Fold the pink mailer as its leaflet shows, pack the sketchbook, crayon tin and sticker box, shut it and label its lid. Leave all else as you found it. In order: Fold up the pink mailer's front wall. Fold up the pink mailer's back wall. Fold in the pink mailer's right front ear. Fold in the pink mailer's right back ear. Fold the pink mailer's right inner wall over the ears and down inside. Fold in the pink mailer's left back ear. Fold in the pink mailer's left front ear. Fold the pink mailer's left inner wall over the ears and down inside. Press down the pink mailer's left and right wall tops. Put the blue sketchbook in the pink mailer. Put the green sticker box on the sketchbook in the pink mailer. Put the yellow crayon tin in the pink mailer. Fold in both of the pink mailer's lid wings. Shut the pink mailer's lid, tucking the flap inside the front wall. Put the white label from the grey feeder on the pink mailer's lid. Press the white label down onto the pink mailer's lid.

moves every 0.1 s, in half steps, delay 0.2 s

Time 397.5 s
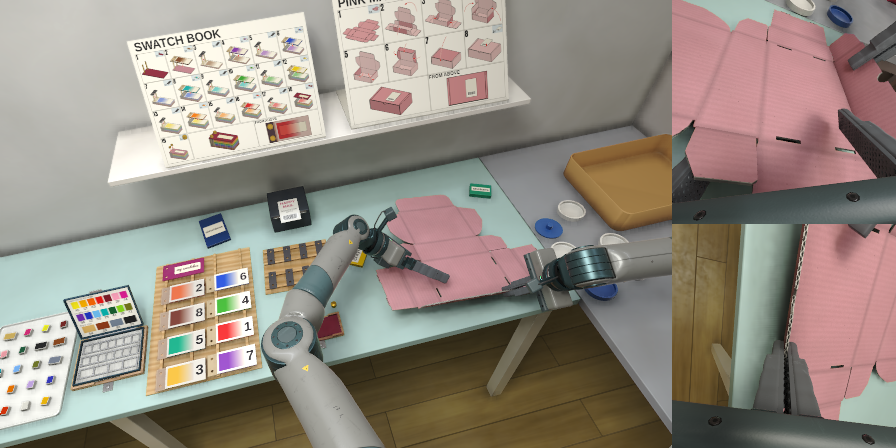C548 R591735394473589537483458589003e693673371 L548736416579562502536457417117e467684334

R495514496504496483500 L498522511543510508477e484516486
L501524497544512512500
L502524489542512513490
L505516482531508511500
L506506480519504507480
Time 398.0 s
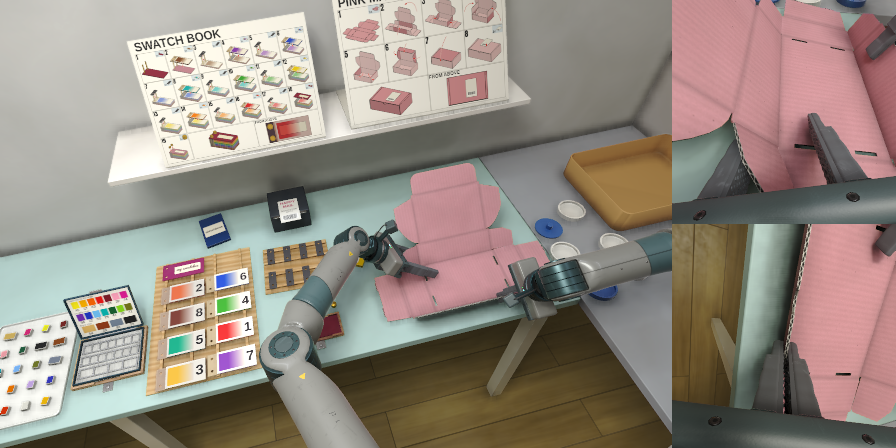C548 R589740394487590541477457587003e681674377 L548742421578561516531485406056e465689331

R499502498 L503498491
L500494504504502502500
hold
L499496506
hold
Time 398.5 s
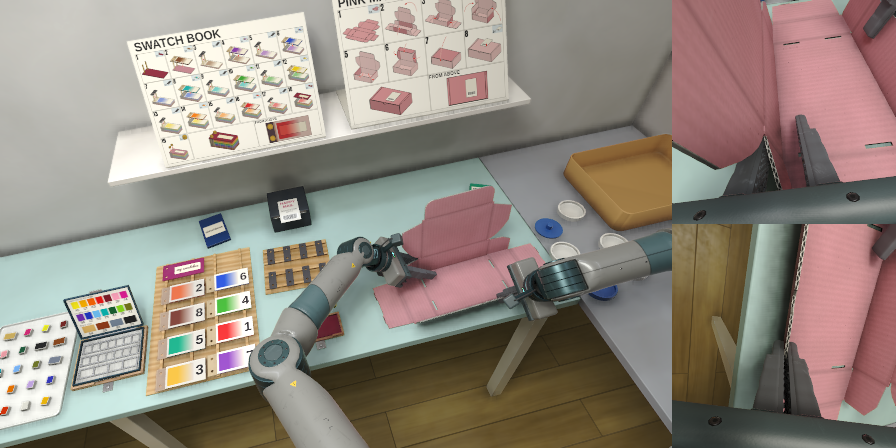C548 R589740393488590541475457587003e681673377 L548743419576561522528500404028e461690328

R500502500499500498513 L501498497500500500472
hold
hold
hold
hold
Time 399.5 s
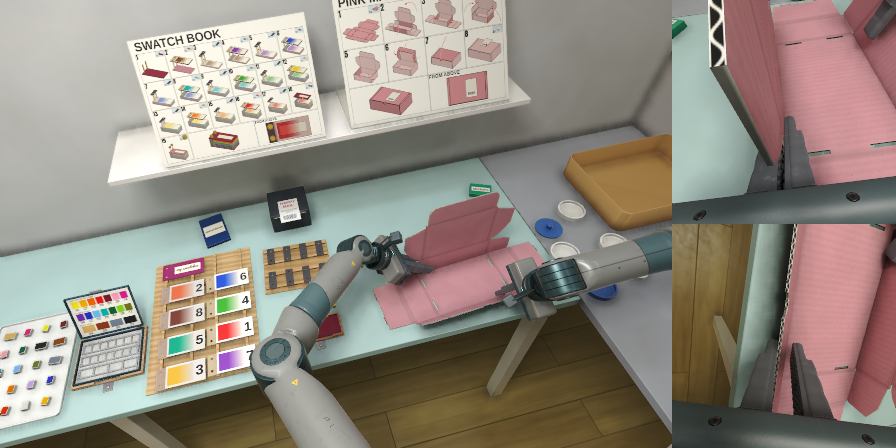C548 R589741394488591540474458587016e681673377 L548743421576561523529500404003e462689328

R485466550
R484482553
R482500554
R484512546
R498504511
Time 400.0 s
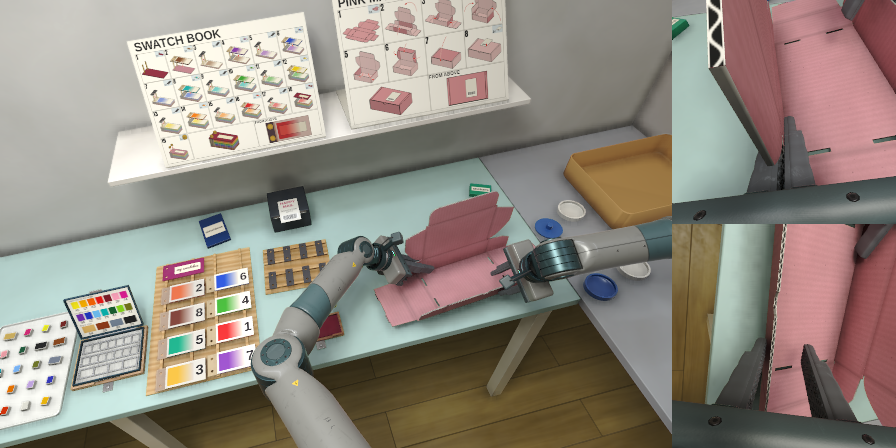C548 R587734402488591540474458587042e680668378 L548744421575561524531500405003e462690328

R516492473503500501500
R546494454500500500500
R568510454 L505510492
R571520473503500505500
R560522490509498513500
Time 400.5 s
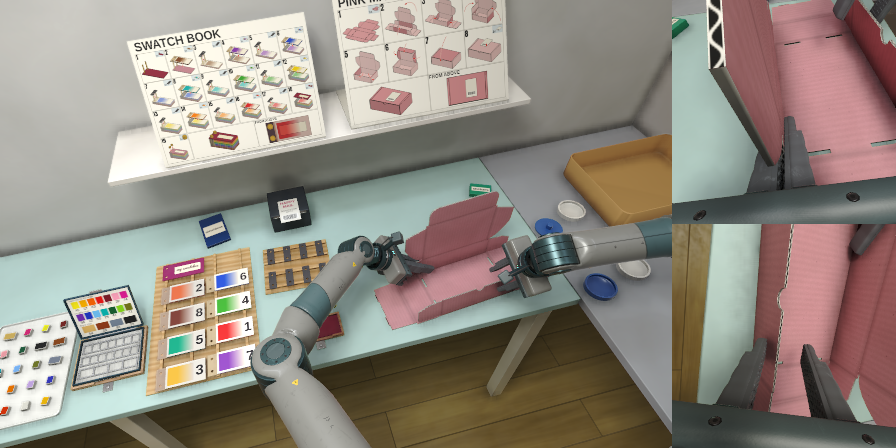C548 R589734403488591540474458587041e682669377 L548744421575562524530500405003e462689329

R548518500514498517500
R547514506516496521500
R560512519516496525500e607516419
R570508531515494531500
R555496545504492533500
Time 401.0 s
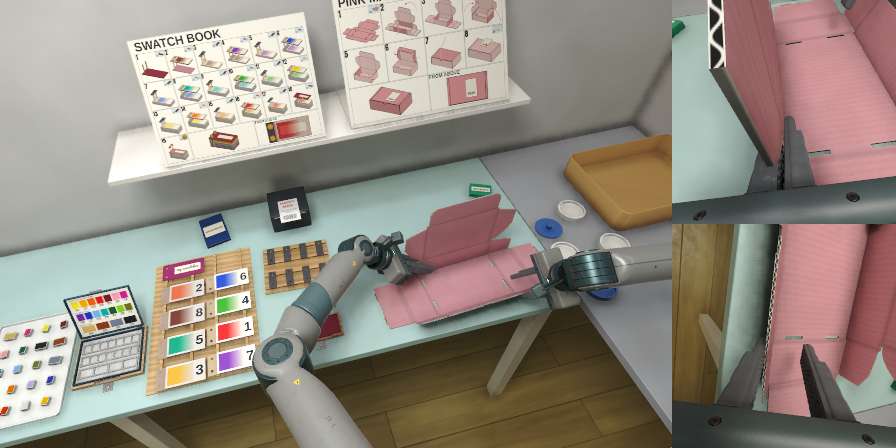C548 R601738400480587545477451584040e700673367 L548744421576562522528500404003e462690329

R526480555492490531500
R484468560480488527500
R452464555469488522500
R426468536463488517500
R413478516460488512500
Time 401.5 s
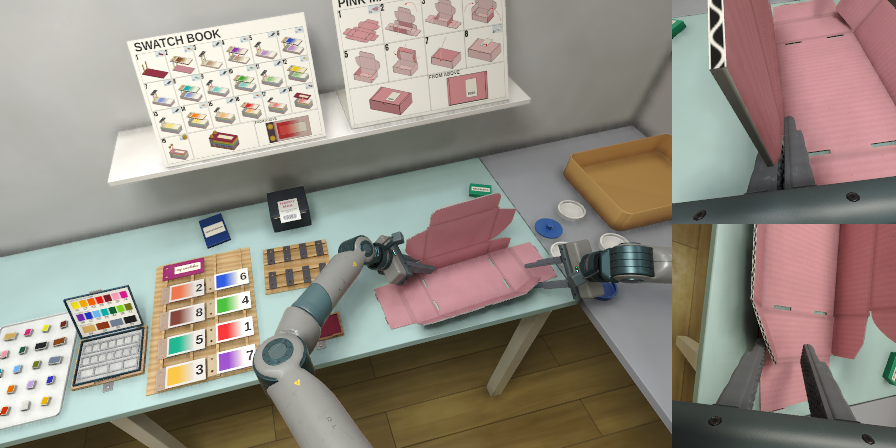C548 R611738408461580545483445582041e717673352 L548744421575562523529500404003e462690329

R413494487458488508500e427492564
R422510467458488508500
R438524452458488505500
R460530452461488506500
R497516492469490508500
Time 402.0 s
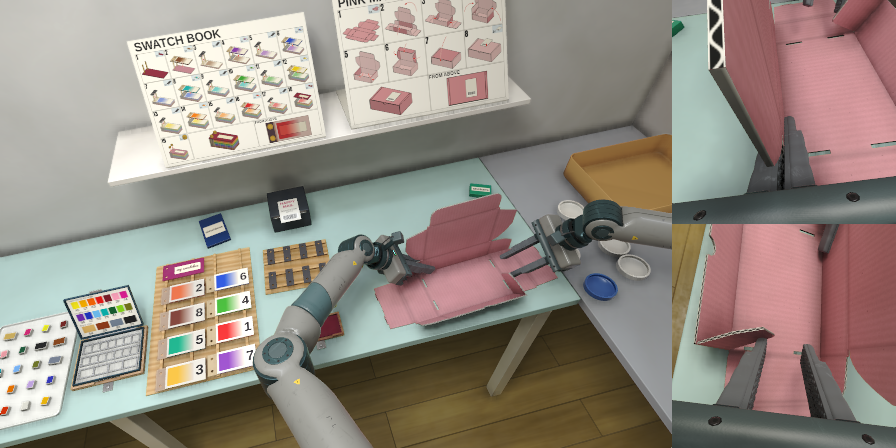C548 R596734413449584518480468593040e704671363 L548744421576562522528500404003e462690329

R535498539479494509500
R564488570487496509500
R578488581490498511460 L501510497500500500500
R584492579490498511500
R586498578490498511500
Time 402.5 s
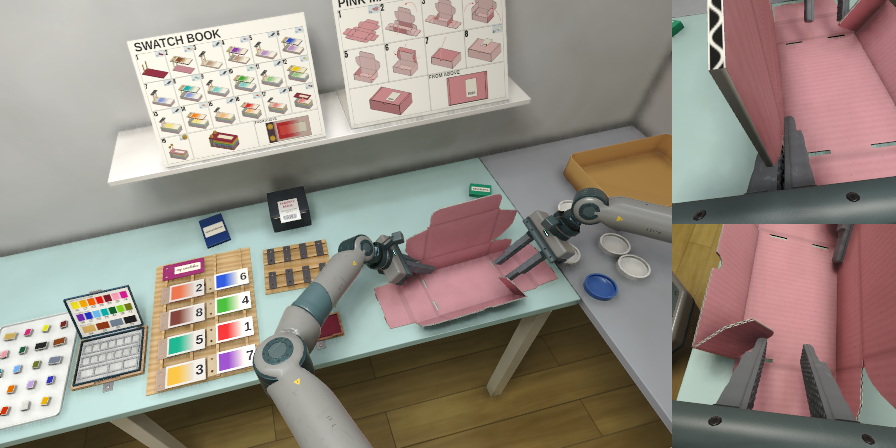C548 R595737414444582493474490596040e700674366 L548744421576562522528500404003e462690329

R571500588492498510500
R546504597492498510500
R502508599491498508500
R464510585491498508500
R427512542491498508500e395514548
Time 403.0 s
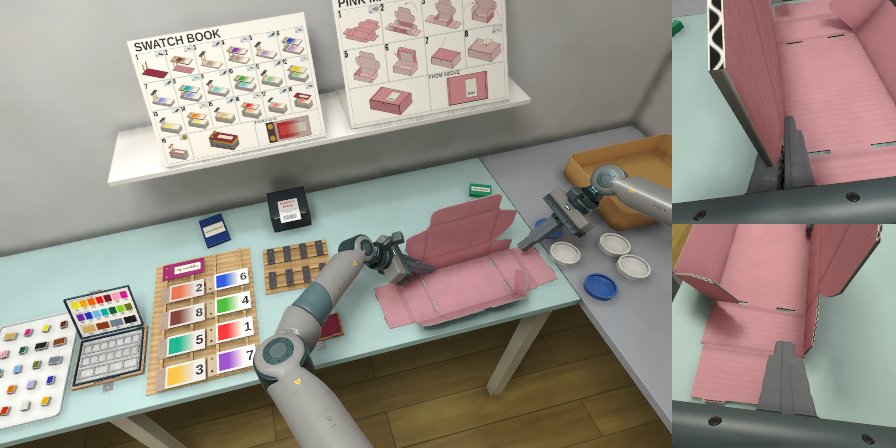C548 R611736432437576486473495596000e696678368 L548744421575562522528500404003e463690329

R412514497494498509500
R440510458501502509500
R477504434509504511500
R492500422515508512500
R482498416516508514500
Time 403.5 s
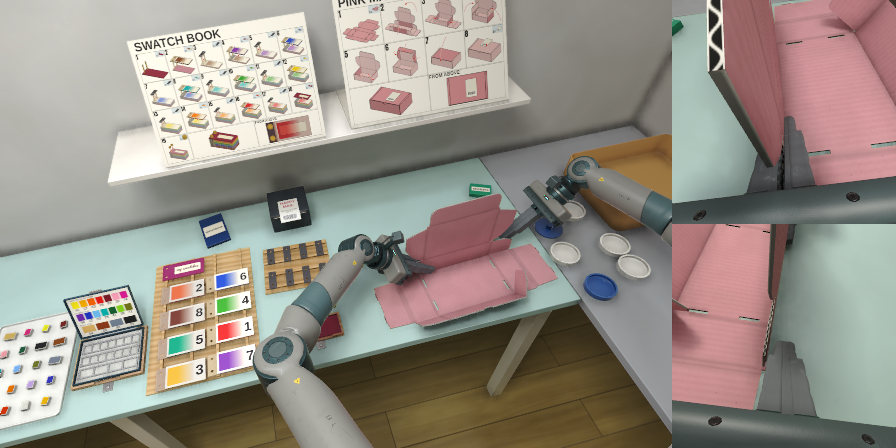C548 R599739440432571481472499596000e681682376 L548744421576562522528500404003e463689329

R457498425516508514500
R438496445516508514500
R426496474516506514500
R425496498514506515500
R442498506509504511500
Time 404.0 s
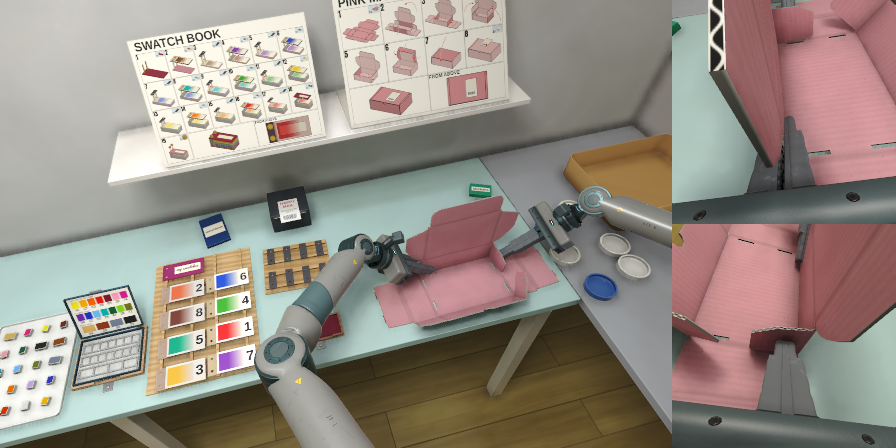C548 R594740425425566493478485596000e699684365 L549744421576562521527500404003e463690329

hold
hold
hold
hold
R494498506509504506500
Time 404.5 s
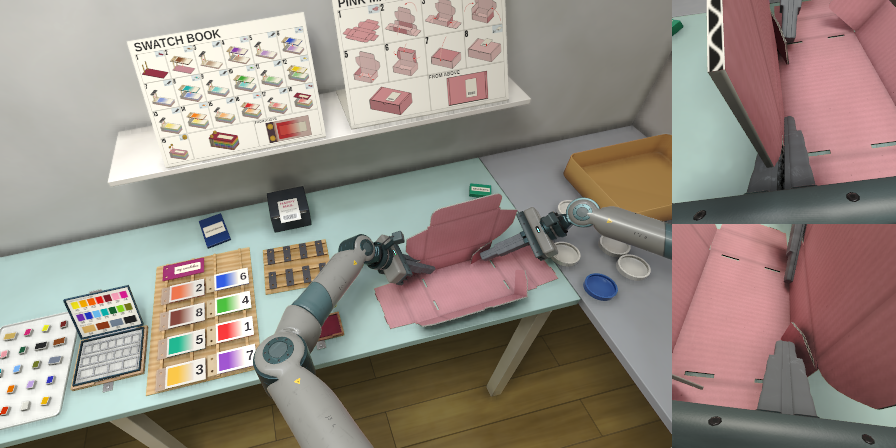C548 R584739425421561500482478596000e697687366 L549744421575562522528500404003e463689329

R492498510515506512500
R492498510512506511500
R502496503
R533490488498498497500
R570484476490496488500
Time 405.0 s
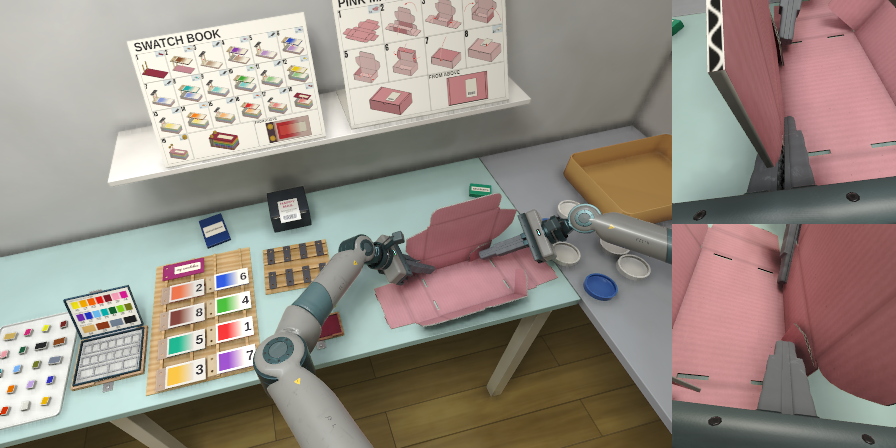C548 R583739427418557505486471595000e699689364 L549744421575562522528500404003e463690329

R599474477486494483500e540456481
R610468486484492479500e532454487
R611462502484490479500e517456496
R610460515483490480520e503460505 L500508496
R608458521483492480500 L500502496
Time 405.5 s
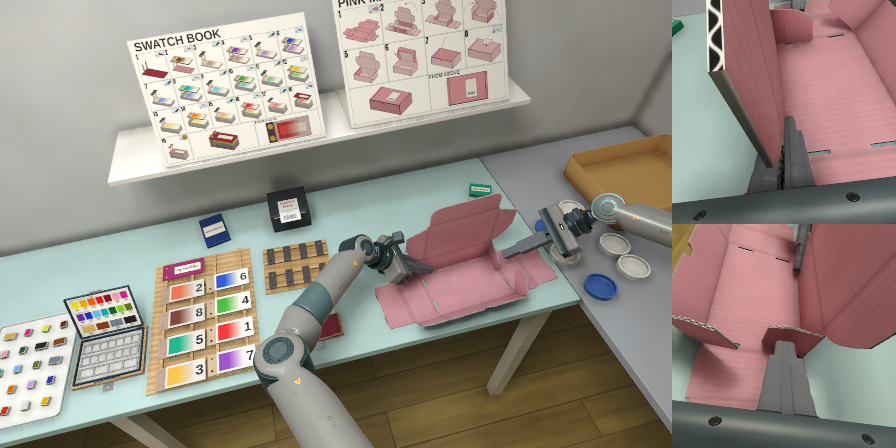C548 R597736424422563500482478596000e705684361 L549744421575562522528500404003e463690329

R609458522484492479500 L500494496501500497500
R609456522483492478500 L497480495505500485500
R603456519486492478500 L494466494511500469500
R571468514490494485500 L488460496515500457500
R537482505 L485460495516500454500
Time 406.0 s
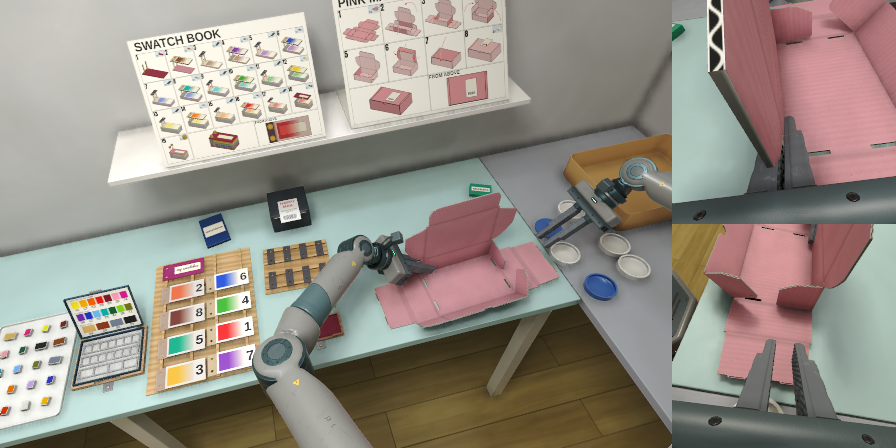C548 R623727429434574485473495596020e706675361 L549742421578559522528500404003e462690329

L488472496512500466500
R502498499499500498500
hold
L499496498
L499496498
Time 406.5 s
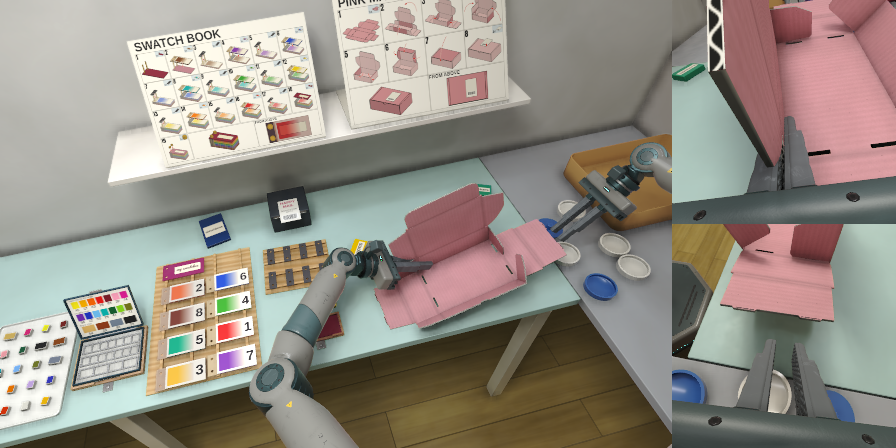C548 R630724430438576481471500596020e705673363 L547737420589538526528500404003e460702322

hold
R498496497
hold
L498496497
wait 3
R495512492
R488522481500500500510
R464520466
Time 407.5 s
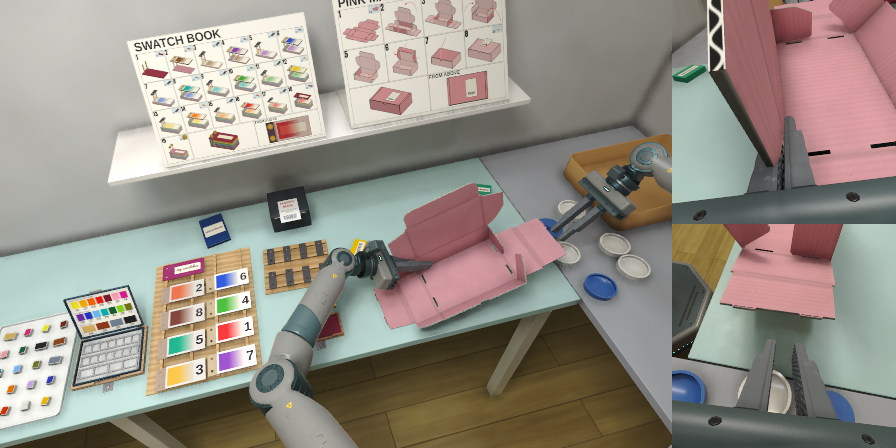C548 R630724430438576481471500596020e704672363 L547736420589537526528500404003e459702322

R444508453503500498510 L499500498500500500500
R443500449512504490500 L502506499498500508500
R460498449523506480516 L504514500496500519500
R477500453531508475500 L509520499494500528500
R482504454535508473516e530468476 L510522501493500530500
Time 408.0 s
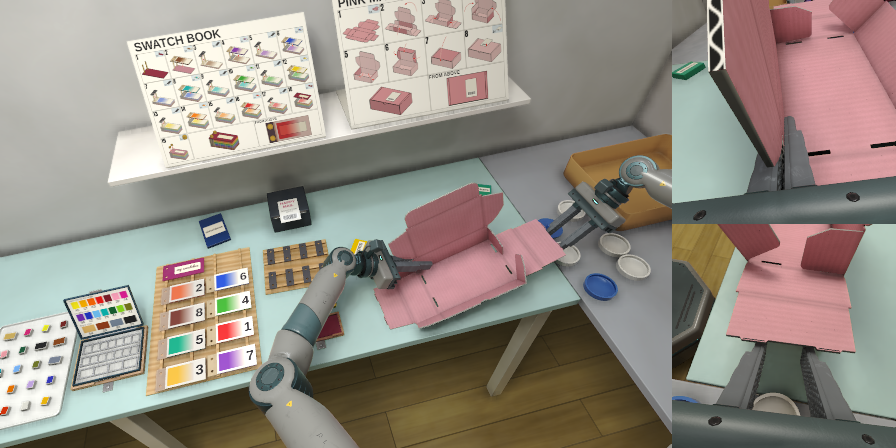C548 R622727423441579485472497596054e707674361 L547737420588540525528499404003e459702322

R486508456537508472500e521472481 L508524502492498531500
R487510458535508470518 L506526501492498529500
R487510458535508470500 L499524503494496520500
R488510460537510472517 L499522498
R485508462537510472500 L499516498
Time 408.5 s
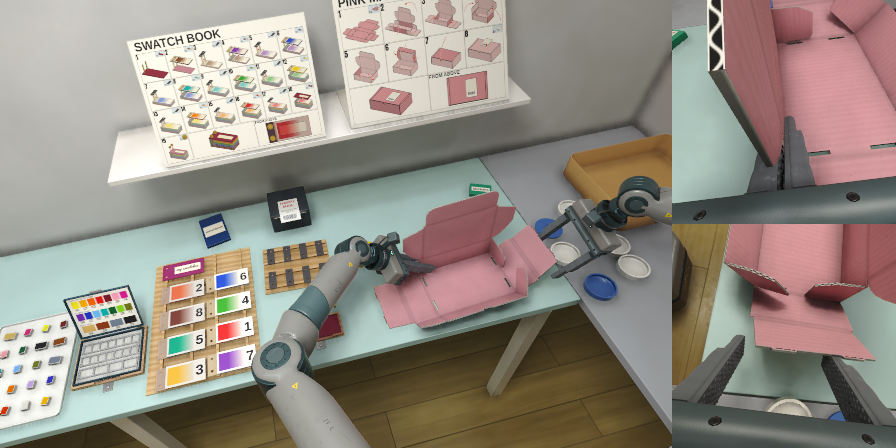C548 R619729414459591510476478595091e714668355 L548742420578559522527500404003e462692328

R481508467537508472512
R473504472537508472500
R463500479534508476500
R445494478524506482500
R431494478
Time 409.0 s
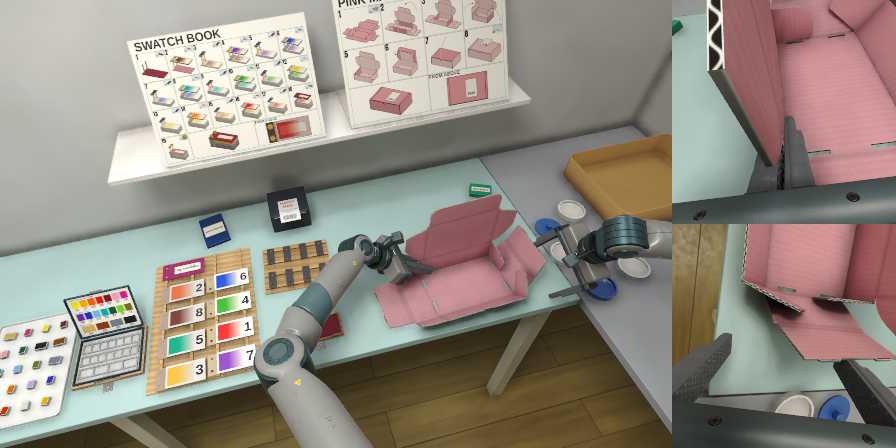C548 R616731407478591535476460589120e711667358 L548744421576562522528500404003e463690329

R428496480 L499508498
R435500487e431496544
R447496510496500498500
R459492533493500497497
R465490546492498498500
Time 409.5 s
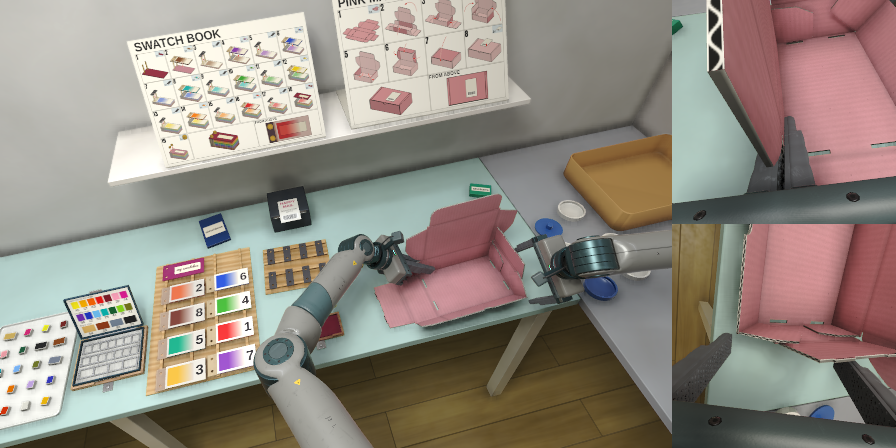C548 R602731403487588545475453585120e696667369 L548744421576562521528499404003e463690329

R468492547492498498496
R466498529490498499500
R463504509486498497496
R458510494480498494500
R456514483474498493490
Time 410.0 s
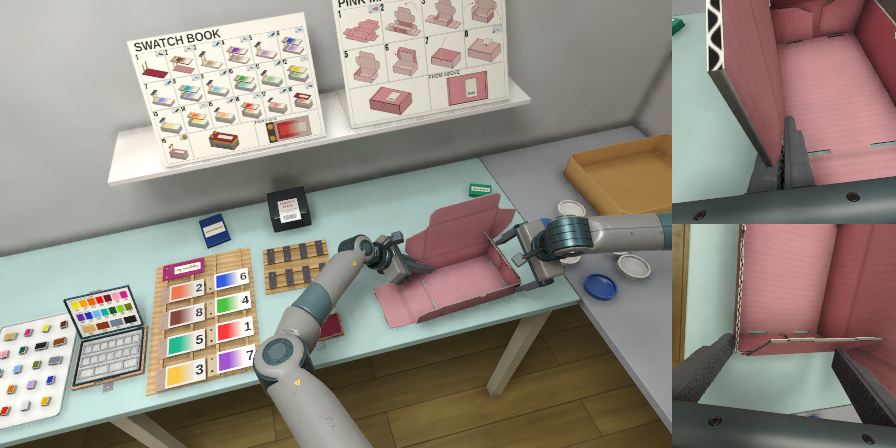C548 R595730411489591539474460588112e688665374 L548744421575562522529500404003e462690329

R460520478471498492500
R466522477470500493487
R483528480470500493500
R496528486471500492490
R510530489474500493500
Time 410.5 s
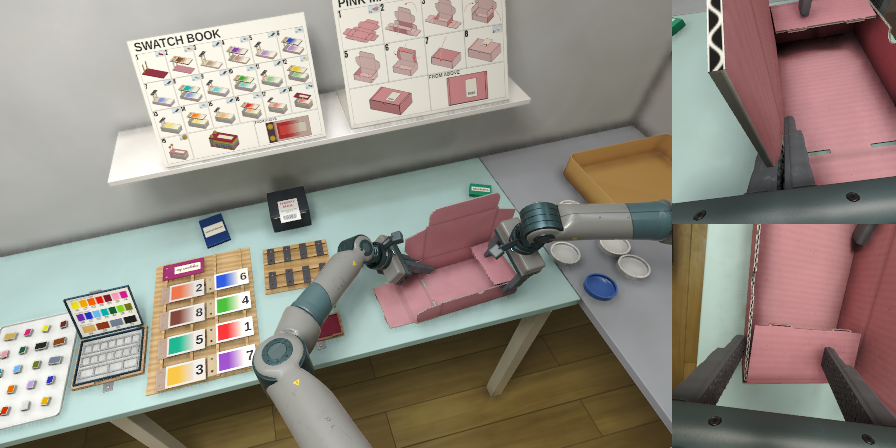C548 R588733408494598521472479594090e676665379 L548744421575562522529500404003e462690329

R519528493477500494491
R526526495480500494500
R528524499483498496500 L501508494500502500500
R521518491489486498500
R517514482494470499517
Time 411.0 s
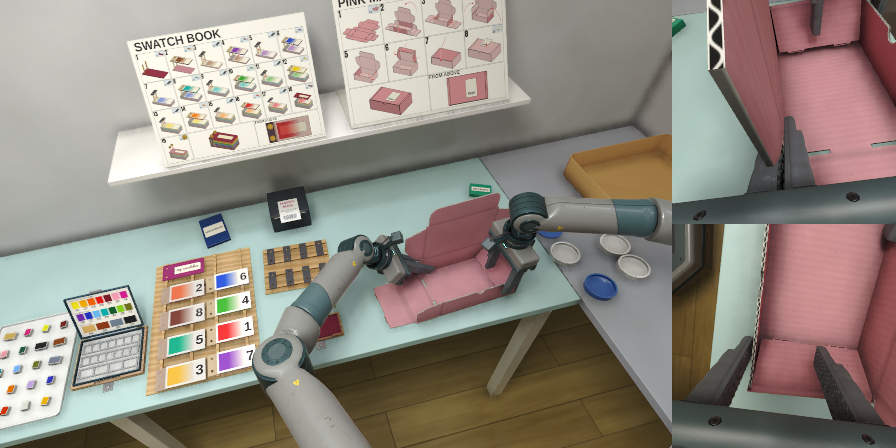C548 R589738406499600503471496596072e672667381 L548744421575562523529500404003e462690329

R519508481499458498500e516502495
R524504485500454500533e517498494
R526500495500452500500e517496494
R525500505500454500500e516496495
R522500512499454498500
